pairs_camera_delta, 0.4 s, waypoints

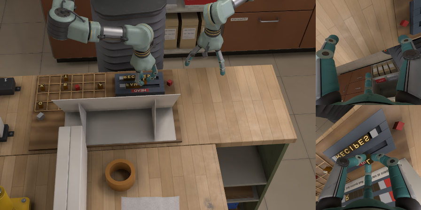R -55 -104 1722, 2 60 80, 55 66 -51, 16, tips 0 -15 147, 13 8 147, -16 8 146. L 196 -177 1706, -3 62 79, -98 14 -14, 142, tips 0 82 147, 71 -41 147, -71 -41 147. Base. Camera 2214, 2 -62 -78

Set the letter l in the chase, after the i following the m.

R: position x=+5 y=+1 z=+3 rotation rx=-0.1 ry=-0.6 rz=-0.9 grip=-15 thumb thumb_x=+0 thumb_y=+4 thumb_z=-2 index index_x=-5 index_y=-3 index_z=-2 middle middle_x=+7 middle_y=-3 middle_z=-3 | L: position x=-1 y=+0 z=+0 | base forward=+0 left=+0 turn_left=+0.0
